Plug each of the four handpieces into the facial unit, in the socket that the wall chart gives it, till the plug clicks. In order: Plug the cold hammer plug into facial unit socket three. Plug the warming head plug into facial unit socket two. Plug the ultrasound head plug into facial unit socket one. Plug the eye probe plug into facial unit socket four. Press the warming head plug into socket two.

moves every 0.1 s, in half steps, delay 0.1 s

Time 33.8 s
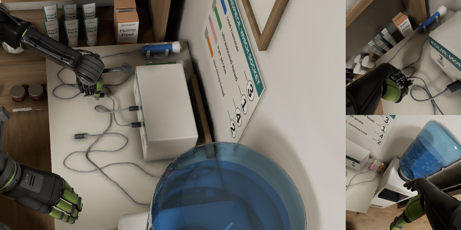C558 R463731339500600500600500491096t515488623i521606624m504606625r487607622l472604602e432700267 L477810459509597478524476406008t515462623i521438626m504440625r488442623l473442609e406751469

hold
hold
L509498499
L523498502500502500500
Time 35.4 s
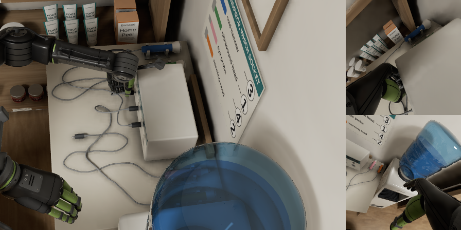C558 R462731339500600500600500491096t515488623i521606624m504606625r487607622l472604602e432700267 L500811464509597477522476405008t515462622i521438626m504440625r488443622l473442609e424754454

hold
L507496498t503478491i500517495m501506498r500502499
L513496498i500517494
L516494497t504477490i499517494m501507497l500501500
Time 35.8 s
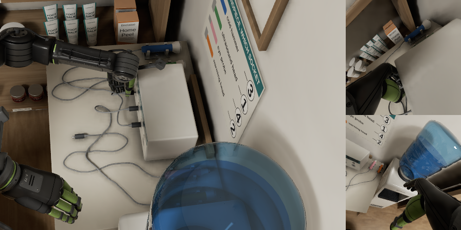C558 R462731339500600500600500491096t515488623i521606624m504606625r487607622l472604602e432700267 L500811464508597477522476405008t514462623i521438626m504440625r487443622l473442609e425753454

L518494496i498518493m500508497r500504499
L518494496l500501500
L518494496
L514494496
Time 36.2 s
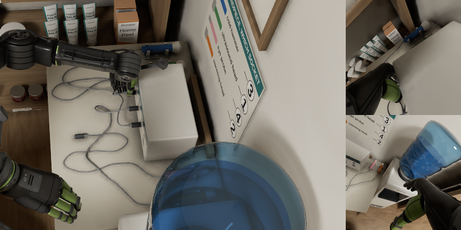C558 R462731339500600500600500491096t515488623i521606624m504606625r487607622l472604602e432700267 L502811464508597477523476406008t513462623i519438626m503440625r487443623l472444609e427753452

hold
L514494496
hold
hold
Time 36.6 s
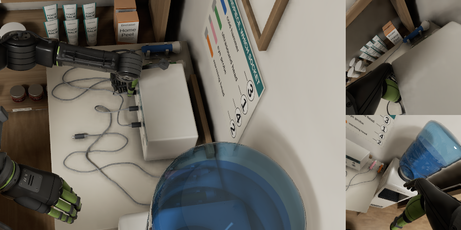C558 R462731339500600500600500491096t515488623i521606624m504606625r487607622l472604602e432700267 L502811465508597478523476406008t513462623i519438626m503440625r487443623l472444609e427753451

hold
L506494496501502498500t505479492i501516494m501507497r501502499l500499500
L501496496500502500500t504492497i501508497m501501498r501496499l500494500
L501496496t502506501i501498499m501495500r501491499l500492500
L499492497t502512501i501495499m501493500r500491499l499489500
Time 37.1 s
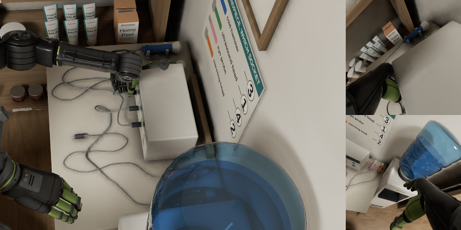C558 R463731339500600500600500491096t515488623i521606624m504606625r487607622l472604602e432700267 L502811464507597478522476405009t514462623i520437626m503439625r488441622l472440609e427753452

L489482494t502513502i501495500m501493501r500493500l500492500e490490516
L476470490500504500500t501511501
L462464487502528501500t500504501i500499500m500499500
L453466482504558499500t500499500
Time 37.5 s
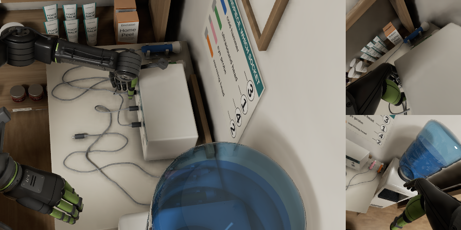C558 R463731339500600500600500490096t515488623i521606624m504606625r487607622l472604602e431700267 L498806463506597478514477404030t515476624i521432625m504432626r488432622l472431609e422751458

L451474477506580500500i500501500m500501500
L454482469506594500500
L457488464505598498500
L456492462506598496500
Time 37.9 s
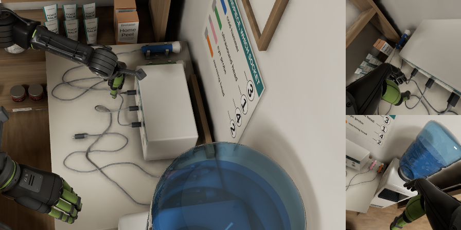C558 R462731339500600500600500491096t515488623i521606624m504606625r487607622l472604602e432700267 L489802458495598482459482411027t516474624i521433625m504432626r488432622l472431609e406747471

L457494458504600495500
L459498454502598494500
L460502450501598492500
L465504448499596491500
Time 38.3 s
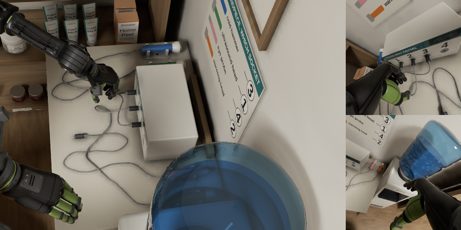C558 R463731339500600500600500491096t515488623i521606624m504606625r487607622l472604602e431700267 L480802449490599492408488462026t516474624i521433625m504432626r488432622l472431609e392739478

L471504450498588493500
L478506454498580495500
L481508462496572494500
L485508465496566494500
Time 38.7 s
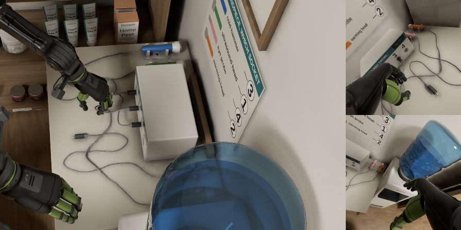C558 R463731339500600500600500491096t515488623i521606624m504606625r487607622l472604602e432700267 L474803439492600498403493525026t516474624i521433625m504432626r488432622l472431609e389736479

L487508470496564494500
L489508471495564496500
L490510473495566496500e524518491
L490512475495570496500
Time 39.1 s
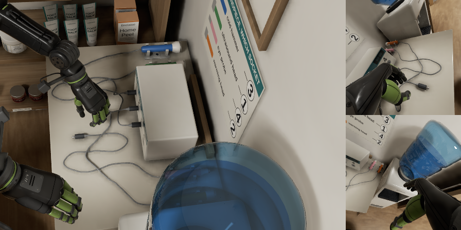C558 R463731339500600500600500491096t515488623i521606624m504606625r487607622l472604602e432700267 L472806433495600498425497567026t516474624i521433625m504432626r488432622l472431609e392738478

L493514478492572497500
L493516483492572497500
L495514490494560498500
L498508495496544499500
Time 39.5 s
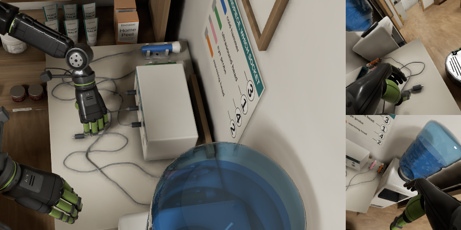C558 R463731339500600500600500491096t515488623i521606624m504606625r487607622l472604602e432700267 L471809429496600496469503595026t516474624i521433625m504432626r488432622l472431609e400746474

L497504497498524499500
hold
hold
hold
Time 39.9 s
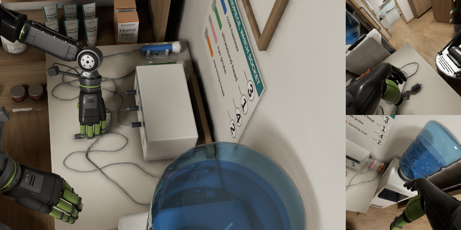C558 R463731339500600500600500491096t515488623i521606624m504606625r487607622l472604602e431700267 L471811429495600495483504598026t516474624i521433625m504432626r488432622l472431609e402748472

L498502499
L496510499
L492522497502498501500
L489528496502496501500
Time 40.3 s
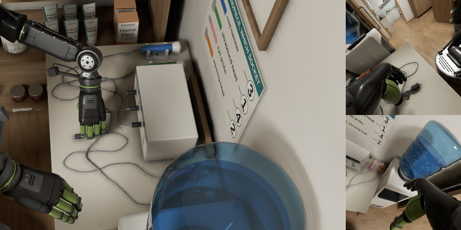C558 R463731339500600500600500491096t515488623i521606624m504606625r487607622l472604602e431700267 L470813429495600495482504598026t516474624i521433625m504432626r488432622l472431609e402749472

L489532496
L490532499t499496500i500503500m500503500r500503500l500503500
L494524498t500494499i500503499m500502499
L496514499t500497500i500502500m500503500l500502500
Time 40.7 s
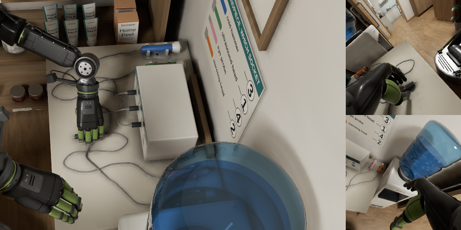C558 R463731339500600500600500491096t515488623i521606624m504606625r487607622l472604602e431700267 L469820429495600496481503598021t515471624i521435625m504434625r488434622l472433609e401751471

L498504499t501493498i500504499m500503499
Lt500502500i500499500m499500500
Lt500495499i500502500m500501500r500505500l500505500
Lt501488497i499506499m500503499
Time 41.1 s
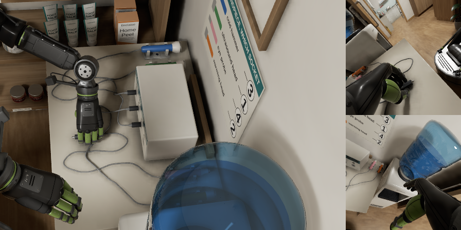C558 R463731339500600500600500491096t515488623i521606624m504606625r487607622l472604602e431700267 L469821429495600496481503598017t516469623i521436625m504436625r488435622l472433609e401751471

Lt502478492i499511496m500506498
Li499511496r500502500l500502500
Lt502482493i500513496m500505499r500502500l500502500
Li500513496
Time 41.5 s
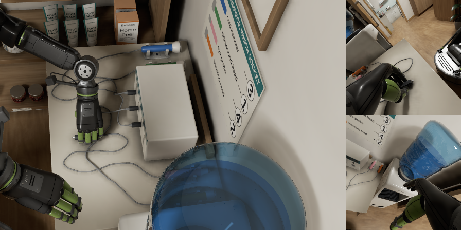C558 R463731339500600500600500491096t515488623i521606624m504606625r487607622l472604602e431700267 L469821429495600496481503598009t515462622i521437625m504439624r488440622l472439609e401751471

Lt502482493r500502500
Li499514496m500506498r500503500l500502500
Lt502481493
L499496497501498498500
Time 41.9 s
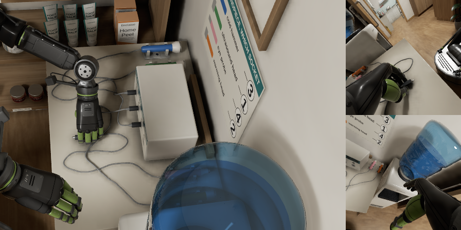C558 R463731339500600500600500491096t515488623i521606624m504606625r487607622l472604602e431700267 L469821429495600496481503598008t515462622i521437626m504440625r488442622l472441609e401751471

L499484497503492499500t502480492i499515495m501506498r500502499l500501500
L501472498502482501500
L504468495504460501500
L505470493506438502500
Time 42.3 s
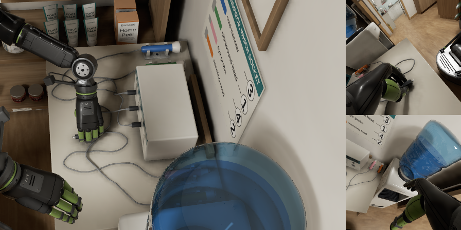C558 R463731339500600500600500491096t515488623i521606624m504606625r487607622l472604602e431700267 L470817429495600497466501594008t515462623i520437626m504440625r487443622l472442609e398748474

L503474491506432502500
L505478491506436502500
L507480492504440501500
L507484492504444501500
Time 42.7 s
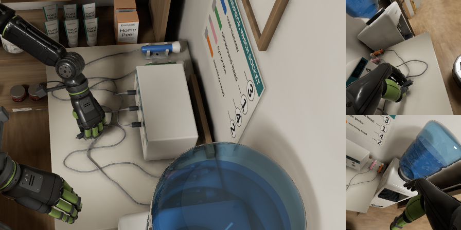C558 R462731339500600500600500491096t515488623i521606624m504606625r487607622l472604602e432700267 L471813427495600499430497571008t515462623i520437626m504440625r487443622l472442609e393741477

L508484490503446503500
L510486491503446503500
L510486491503444503500
L512486489503438503500e517510493
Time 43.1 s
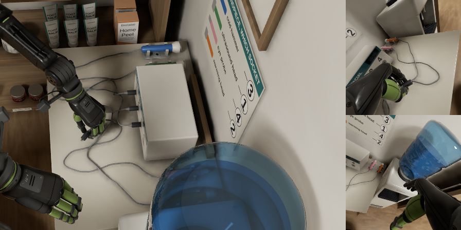C558 R463731339500600500600500491096t515488623i521606624m504606625r487607622l472604602e431700267 L473810426492600498406493533008t515462623i520437626m504440625r487443622l472442609e393742477

L515486486502428505500
L518486485501418504500
L520488484501406504500
L523490483500398506500
